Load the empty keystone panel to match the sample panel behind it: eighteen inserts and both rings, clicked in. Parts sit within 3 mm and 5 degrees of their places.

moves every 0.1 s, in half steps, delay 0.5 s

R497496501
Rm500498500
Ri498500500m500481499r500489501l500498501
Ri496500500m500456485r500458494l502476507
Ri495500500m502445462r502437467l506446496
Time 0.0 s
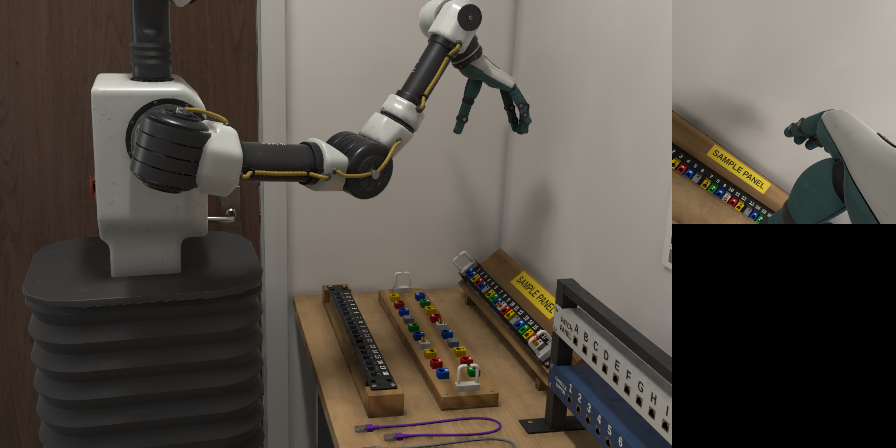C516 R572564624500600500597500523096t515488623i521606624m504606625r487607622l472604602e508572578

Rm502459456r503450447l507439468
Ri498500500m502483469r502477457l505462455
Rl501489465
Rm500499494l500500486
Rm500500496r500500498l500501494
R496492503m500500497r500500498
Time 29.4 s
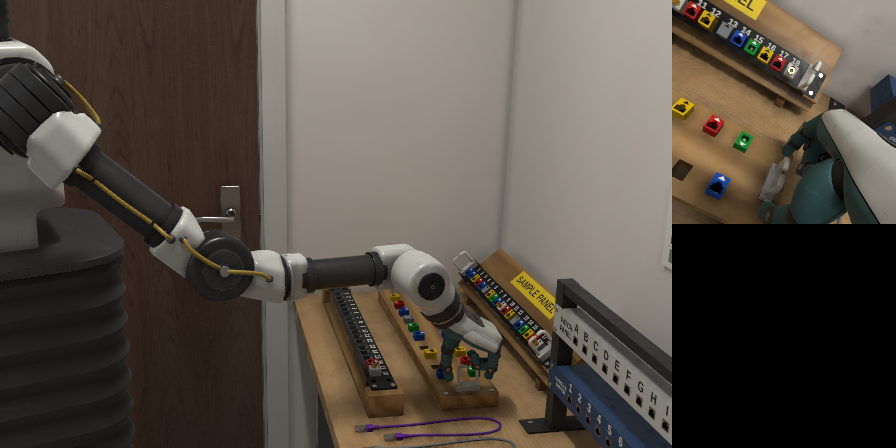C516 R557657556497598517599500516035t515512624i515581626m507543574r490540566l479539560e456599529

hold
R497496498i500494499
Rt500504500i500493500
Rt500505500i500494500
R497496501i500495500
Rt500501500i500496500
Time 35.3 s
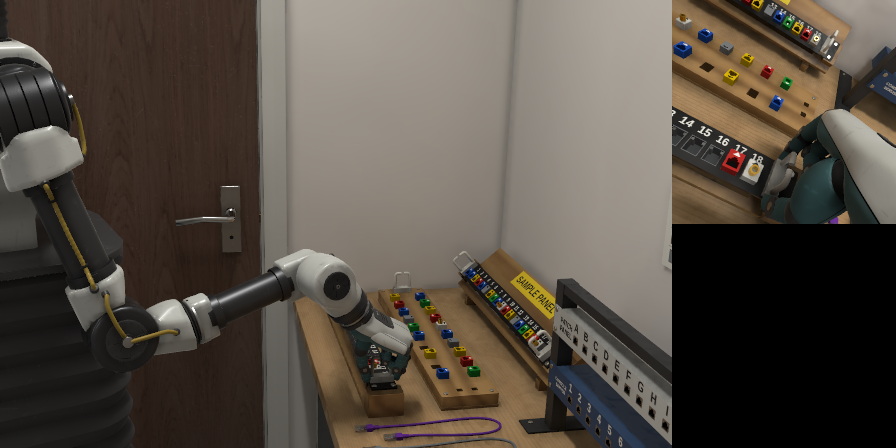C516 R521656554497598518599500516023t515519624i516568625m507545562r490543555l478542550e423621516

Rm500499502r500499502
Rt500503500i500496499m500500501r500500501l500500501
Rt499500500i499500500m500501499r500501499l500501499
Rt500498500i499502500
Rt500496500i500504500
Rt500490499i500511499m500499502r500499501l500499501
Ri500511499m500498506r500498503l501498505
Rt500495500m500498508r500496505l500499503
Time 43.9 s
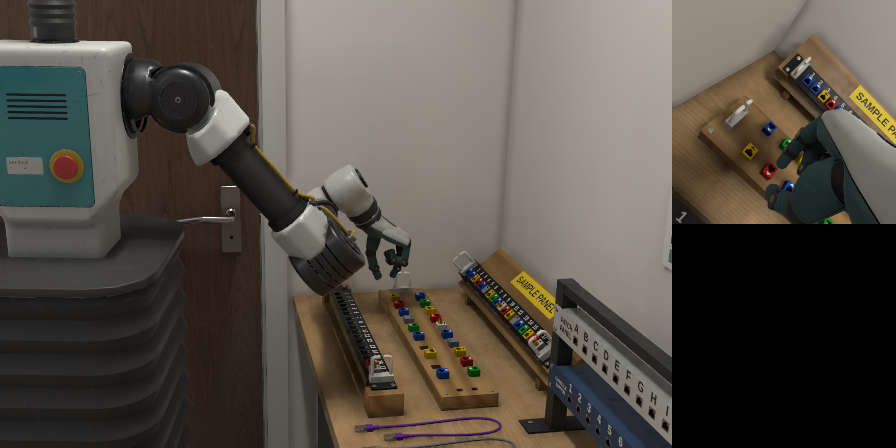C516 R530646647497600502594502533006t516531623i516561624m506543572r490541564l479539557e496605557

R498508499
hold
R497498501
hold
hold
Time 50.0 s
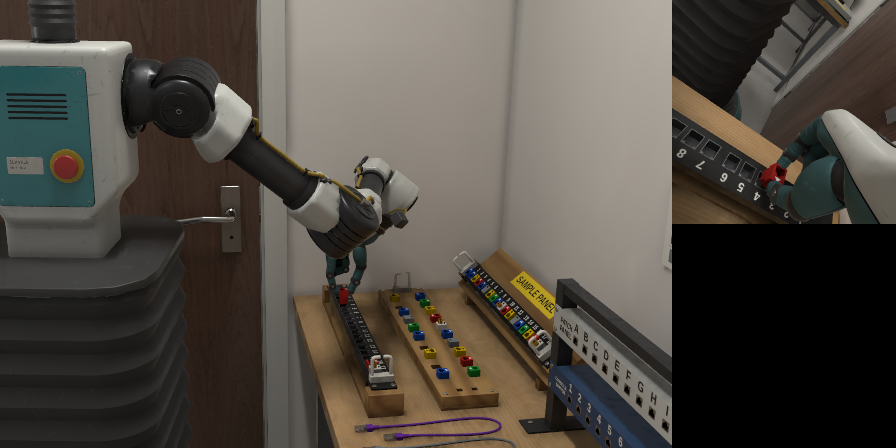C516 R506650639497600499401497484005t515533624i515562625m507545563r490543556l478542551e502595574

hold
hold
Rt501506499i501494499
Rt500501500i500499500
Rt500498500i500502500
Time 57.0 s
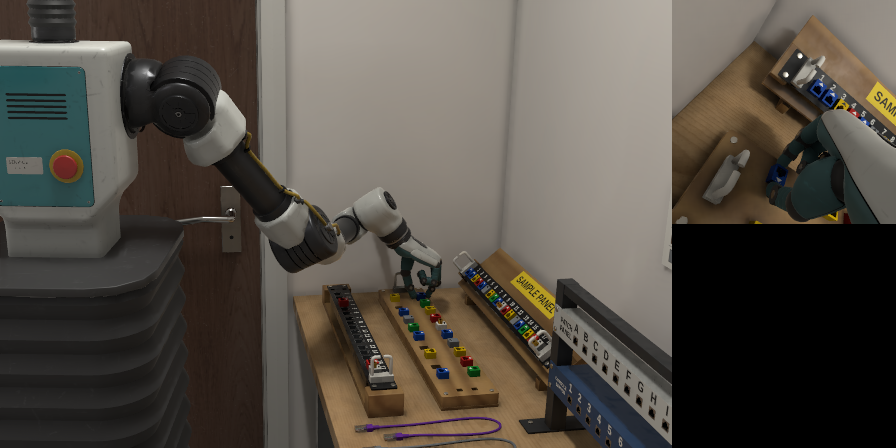C516 R547660659500600500599500516006t515532624i516564625m506544574r490540566l479539559e486606582

R497450496m500500497l500500498
R491450491492486507500m500500497r500501497l500501498
R482464479478468515500
R472476468465446522500m500500497r500501498l500501498
R462478461460432526500
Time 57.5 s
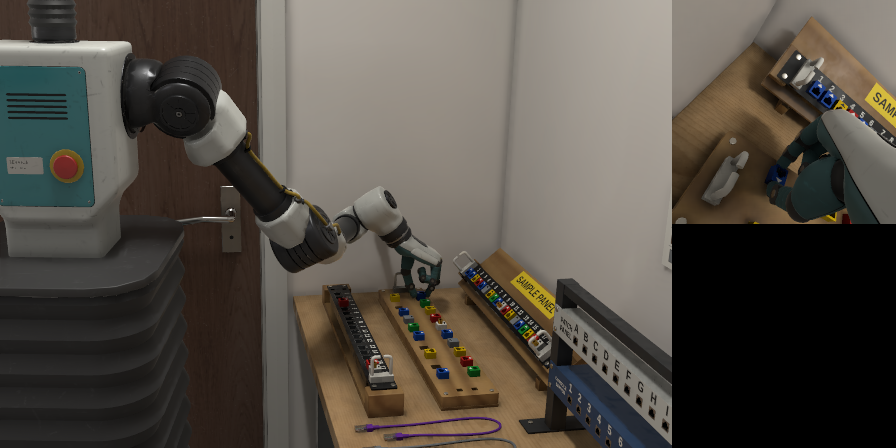C516 R547659659500600500599500516005t515533624i515562625m506544569r490540561l479540555e486606582

R457476458460420531500
R454478459464414532500m500501499r499501499l500501499
R455480461470410534500
R455482461474406534500
R456486464482402533500
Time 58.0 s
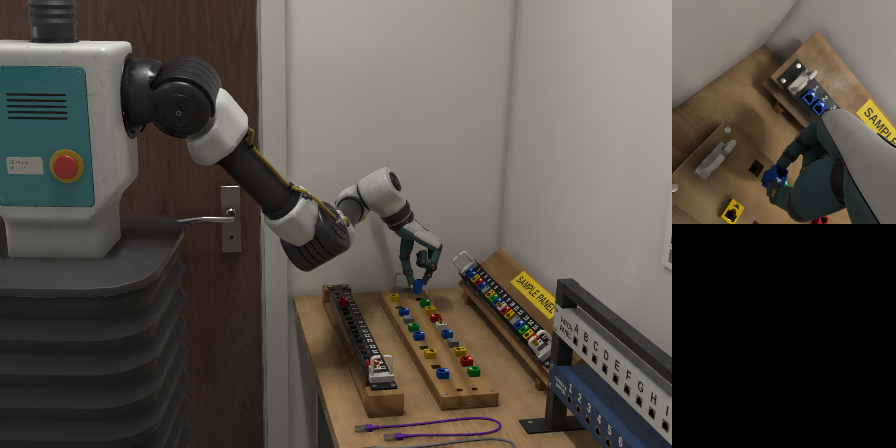C516 R545651656493599487594511532005t515533624i515562625m506544565r490541558l479541553e492603579

R455488466486400533500
R454494468492398535500
R455498470498398536500
R456500473506398535500
R455502475510396535500
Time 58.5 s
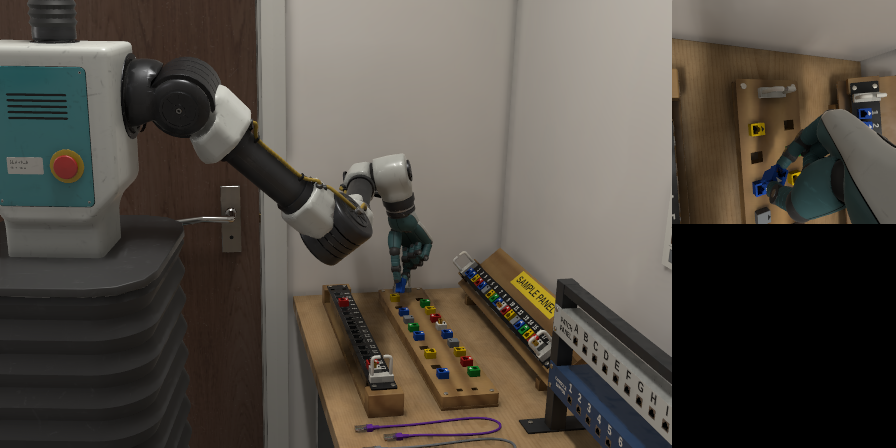C516 R534646645491588453546545577006t515533624i515562625m506545563r490542556l478542551e500598573

R454504477516396537500
R452506480522396539500
R449504481528396541500
R445502483534398542500
R449498485535408540500
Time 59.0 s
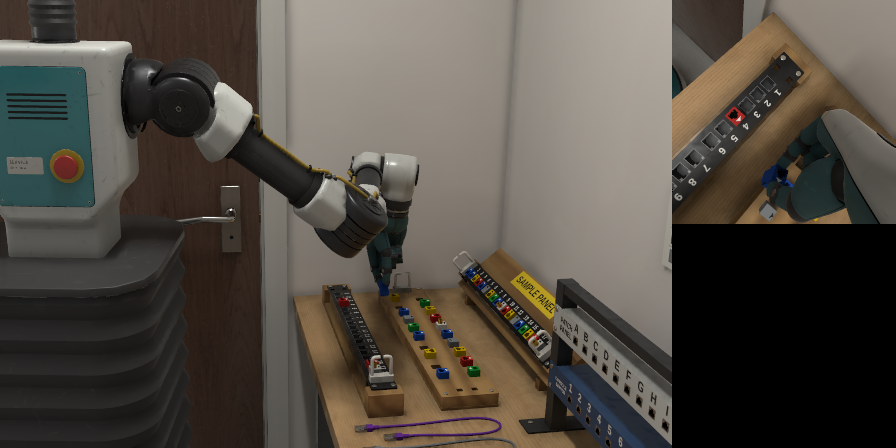C516 R525645637511586450462550578006t515533624i515562625m506545563r490542556l478542551e506593568

R452494487532422536500
R465502492522448526500
R481514497511474513500
R494518499
hold
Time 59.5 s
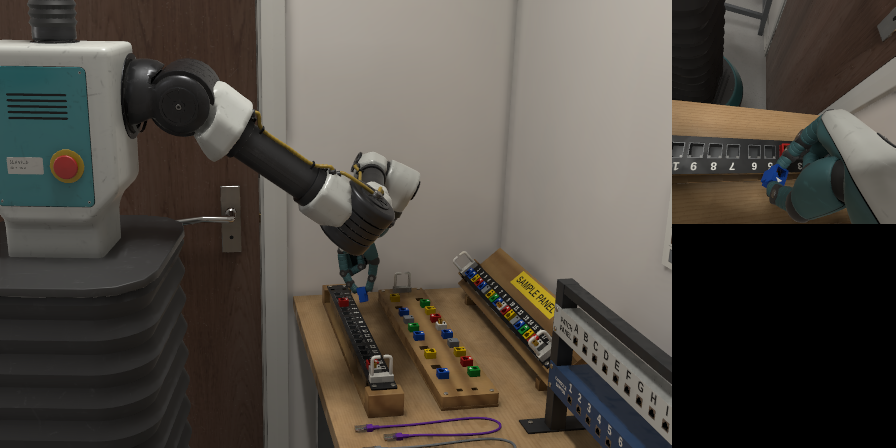C516 R513647634514597481404518521006t515533624i515562625m506545563r490542556l478542551e508591566

hold
hold
R500498500500500504500
R500502500500500509500
R500506500
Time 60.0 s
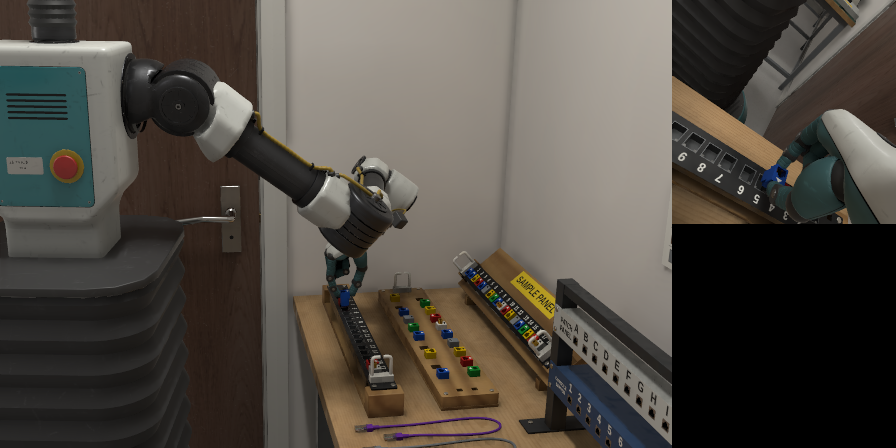C516 R506650633500600500401500484006t515533624i515562625m506545563r490542556l478542551e507592565

R500512500
R498518499
R498522499t500510497i502490497r500501499
R498516499
hold
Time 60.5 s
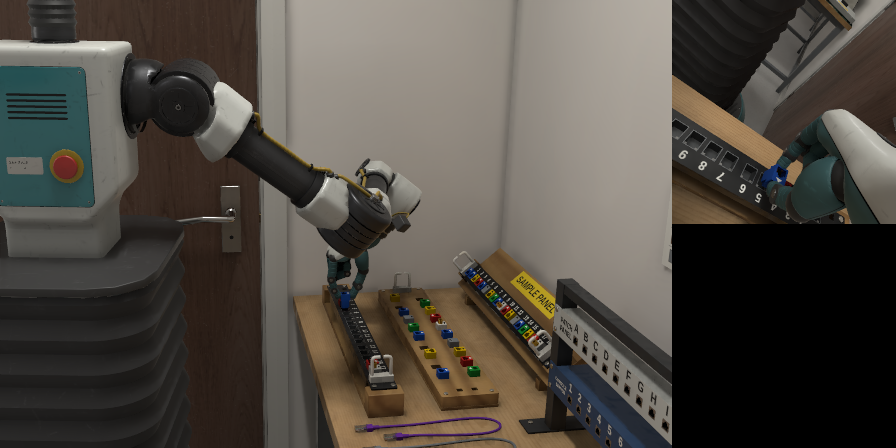C516 R506651633496600500401496484006t515533624i515562625m506545563r490542556l478542551e507593567

hold
hold
Rt501507498i501492498
Rt500503499i500497499
Rt500499500i500501500
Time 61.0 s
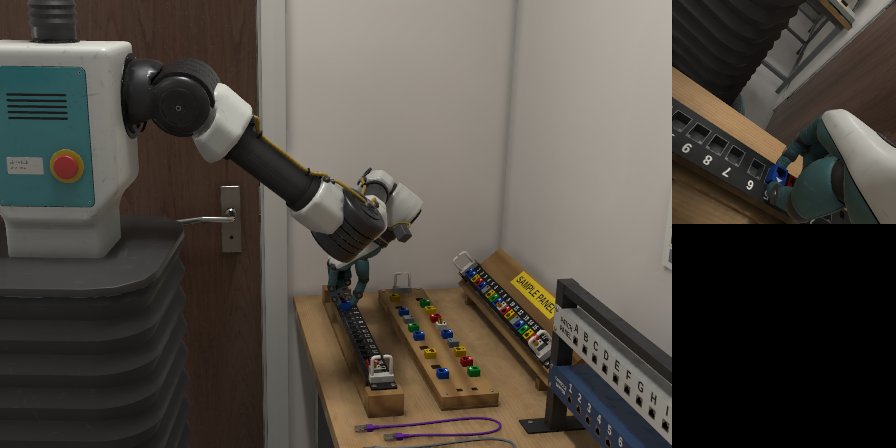C516 R507655633496600500401496484006t515533624i516562625m506545563r490543556l478542551e504595568

Rt500497500i500503500
Rt500496500i500505500
hold
Rt500496500i500502500m500499504r500499502l500499501
Rm500498507r500498506l501498505
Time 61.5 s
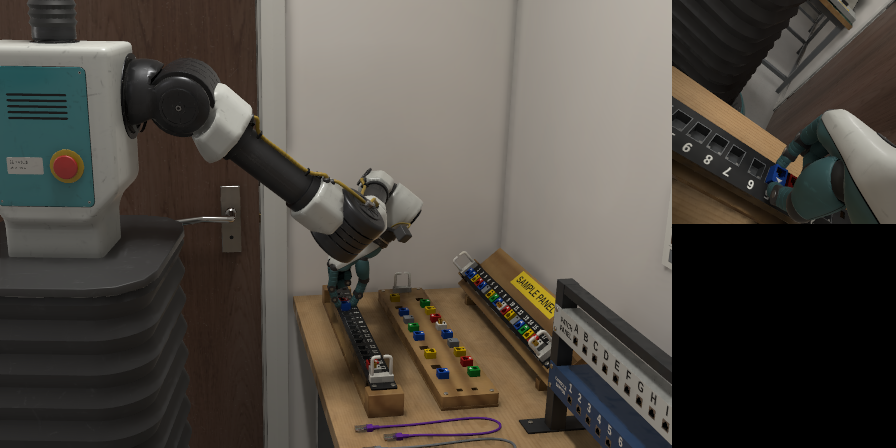C516 R507655633496600500401496484007t515532624i516563625m506545563r490543556l478542551e504595568

R497494498m500498507r500499504l500498504
R494482499499500497500i499501500m500500503r500498504l501498504
R489470499500500496500m500500502r500499505l501498503
R473474494501500494500m500500502l501499503
R455488491501500494500m500500502r500501503
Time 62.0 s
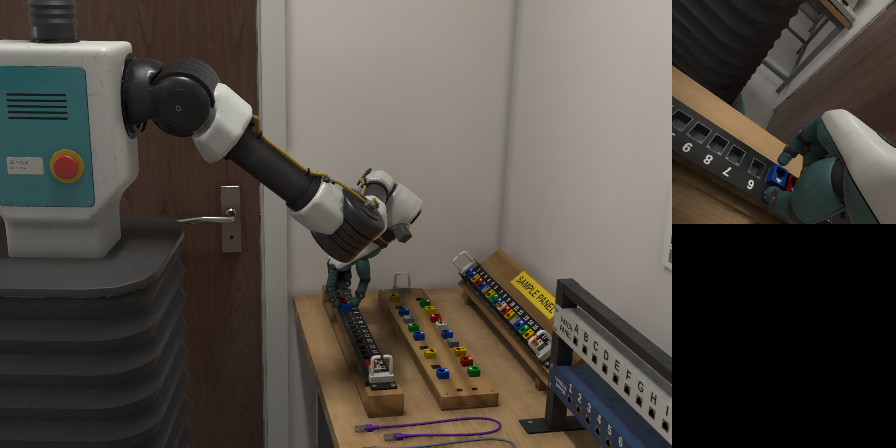C516 R507655633496600500401496484014t514527624i516568625m506544565r490542557l478541551e504595568

R461502492t501499500m500500502r500500502l500500501
R480510496m500500502l500500501
R497520501r500500501
R503528502m500501502l500501501
R503522502
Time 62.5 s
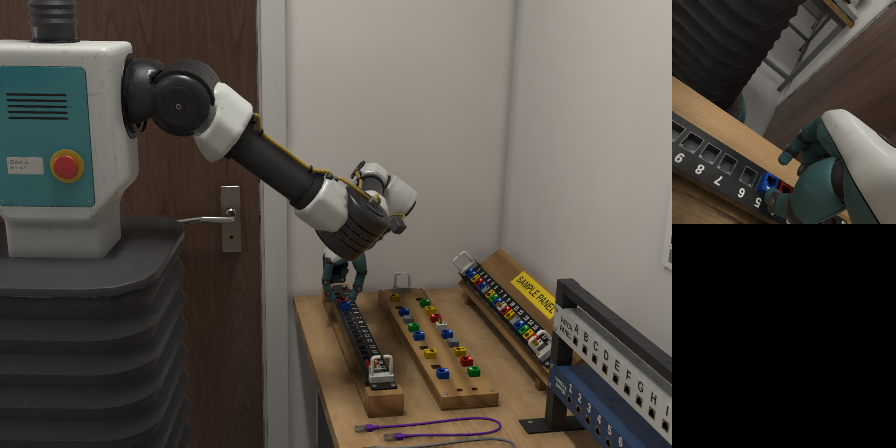C516 R504651633499600500401499484015t514526624i515569625m506543571r490540565l479538558e506594566

Rt499497502
Rt498495502
hold
Rt498493502
R497510498t498492502
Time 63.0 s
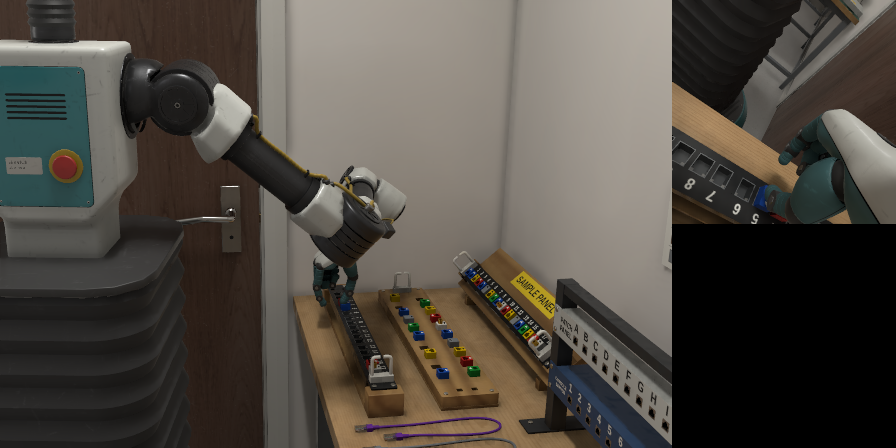C516 R501654632501600500401501484012t516529623i515569625m506543574r490540566l478539559e504596564

R495498497t498491503
R495486497t498491503
R496476500t498492502
R504474500494514494500
R522480501482538483500
R538486501471564470500t501503499
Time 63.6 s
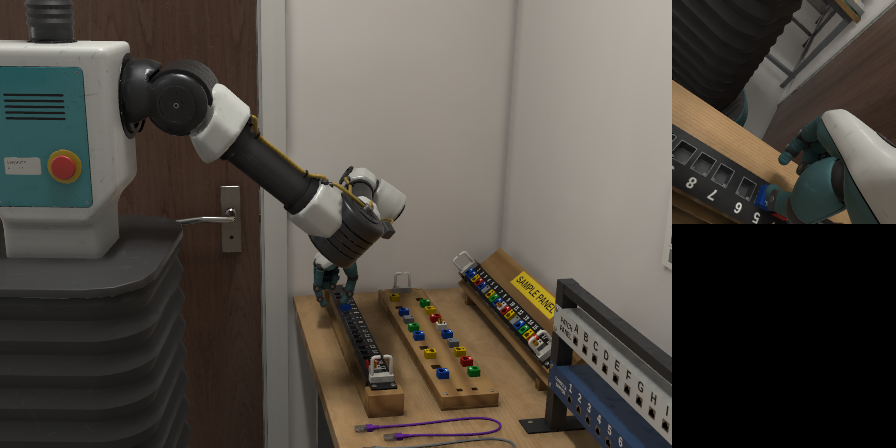C516 R501654632501600500401501484013t516528623i515569625m506543574r490540566l478539560e504596564

R548488504466584463500t501505498
R553486507466596458500
R553486507469602460500
R552486509474604460500
R550486509480604462500
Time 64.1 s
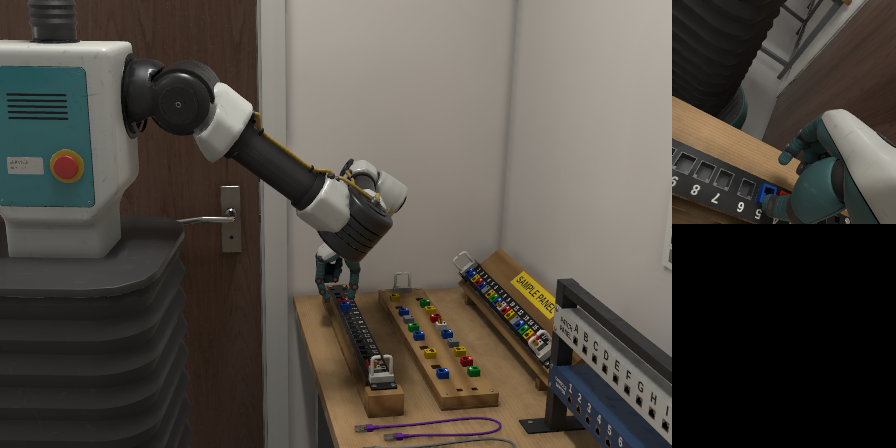C516 R503650632507599492400507499021t514520626i515569625m506543574r490540566l478539560e507593563

R548488513486604463500
R547490515493602464500
R547494519499602465500
R547498522504602463500
R549502523510600465500
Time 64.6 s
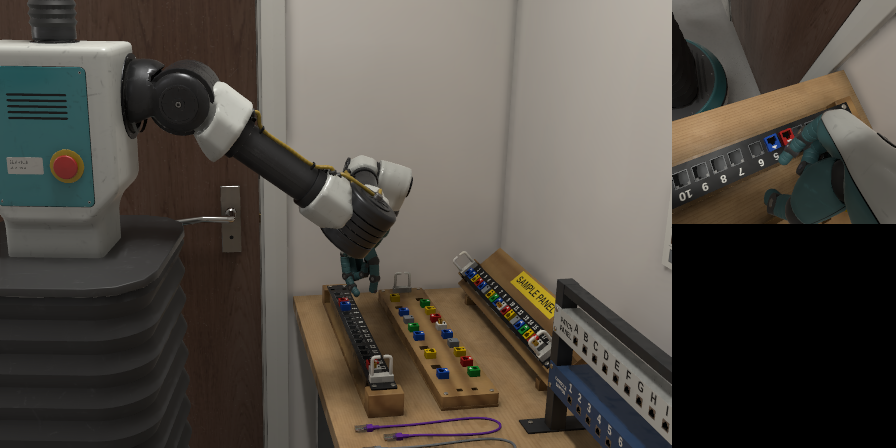C516 R517647632516588456436543563016t515525624i515569625m506543574r490540566l478539560e508591563

R551506524517598466500
R550510525523596467500
R551516528528594465500
R551518528535590467500
R552520529539586467500
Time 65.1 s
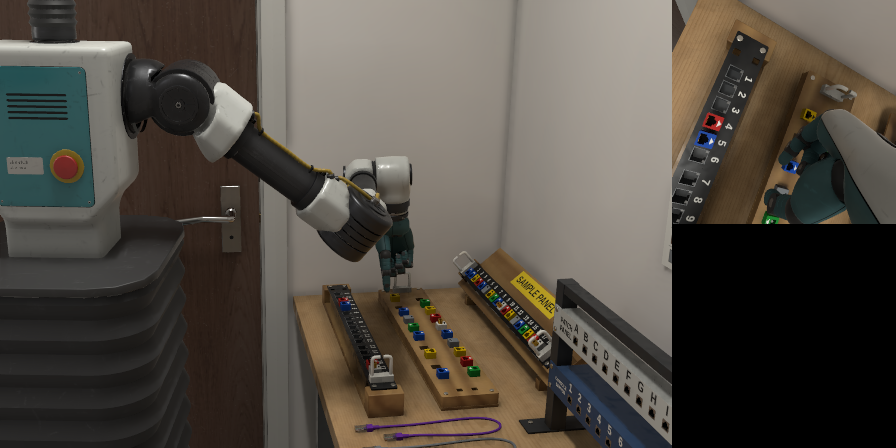C516 R528646636497585447517553583016t515525624i515569625m506543574r490540566l478539560e507593563

R548520529541578468500
R540520527541566472500
R526524519531546481500
R513532510517524489500
R502534501
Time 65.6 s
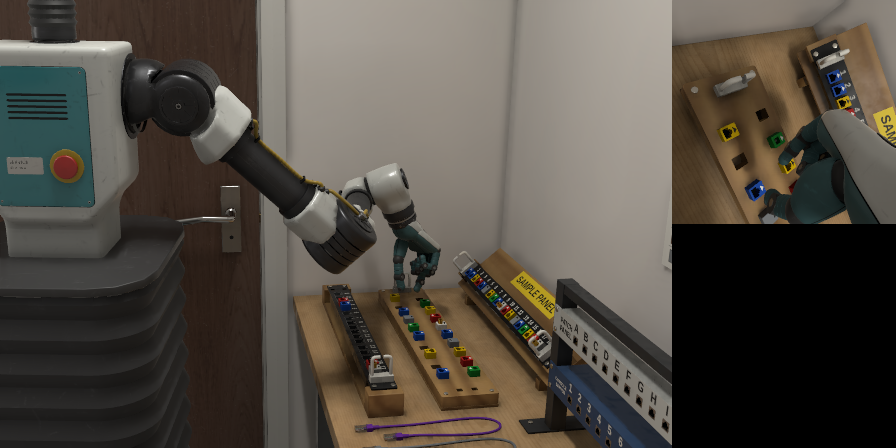C516 R541650643489596474583524550016t515525624i515569625m506543574r490540566l478539560e501599566

R498528499
R498514499
hold
hold
hold
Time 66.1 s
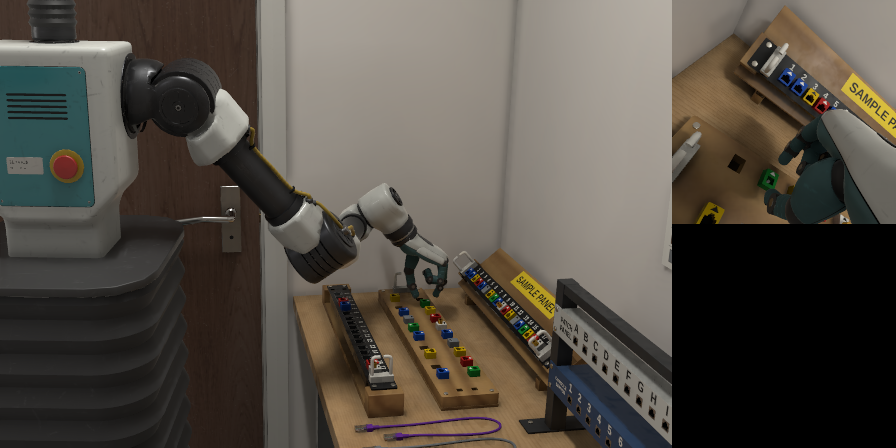C516 R549657649500600500599500515016t515525624i515569625m506543574r490540566l478539560e494605569

R497498498t500503500i500495500
hold
Rt500503500i500495500
Rt500503500i500495500
Rt500503500i500495500
Rt500503500i500495500
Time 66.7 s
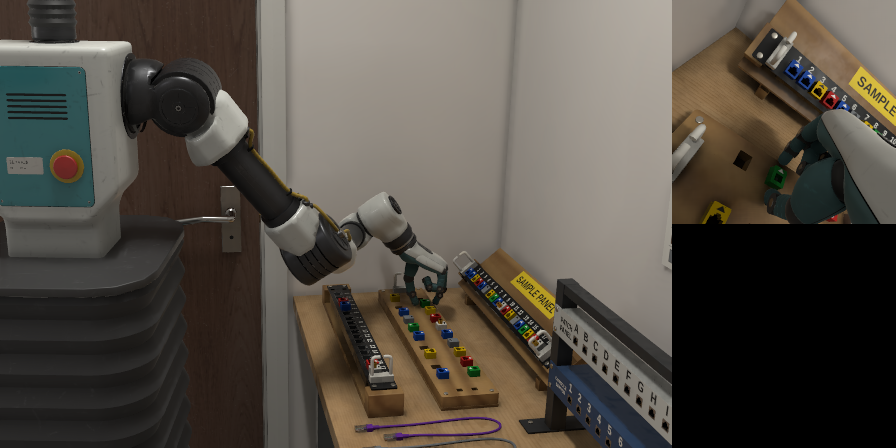C516 R549660649500600500599500516016t515525624i515569625m506543574r490540566l478539560e492606570

Rt500503501i500499500
Rt500501500i500496499
Rt501506498i502492497m500500498r500500498l501500499
Rt501510497i502488496m500500497r500500497l501500497
R498492499t501511497i502488496m500500497r500500497
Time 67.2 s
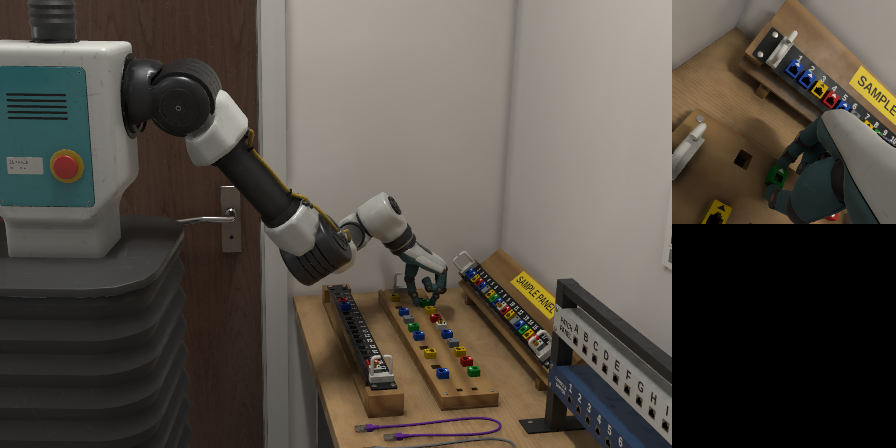C516 R549660649500600500599500516008t515530624i515562626m506543574r490540566l478539560e491606570

R498484499m500500497r500500497l501500497
R498470499m500500497r500500497
R497452498m500500497r500500497l500500498
R492438493t501511497m500500497r500500497l500500498
R483430486
R462442470m500500497r500501497l500501498
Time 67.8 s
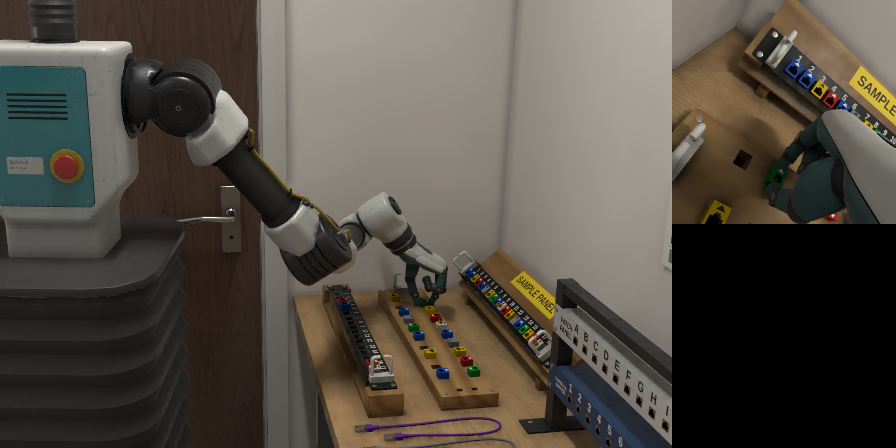C516 R549660649500600500599500515006t515531624i516560625m506544572r490540564l479539557e492606570

R440460451
R424480435m500500497l500501498
R416490428
R414496427m500501498r500501499l500501499
R414498429
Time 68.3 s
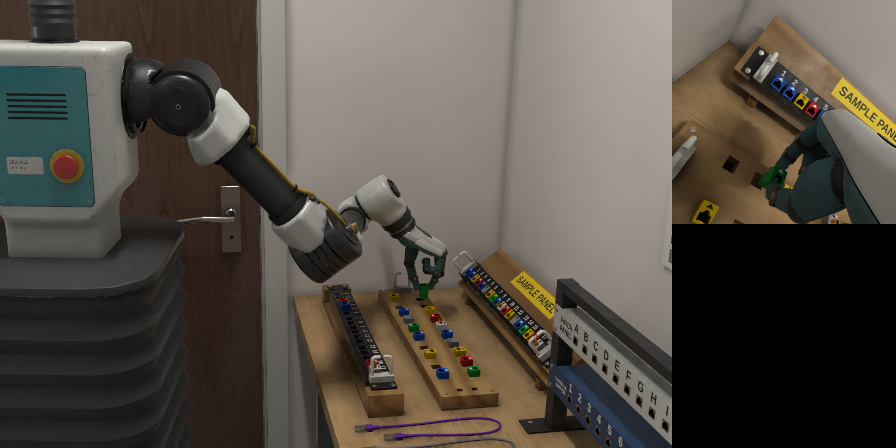C516 R548650648500600501599500515006t515531624i516560625m507544567r490540560l479539554e496604566

R415500430
R417500431m500500499r499501499
R421504436
R431512443
R449522460
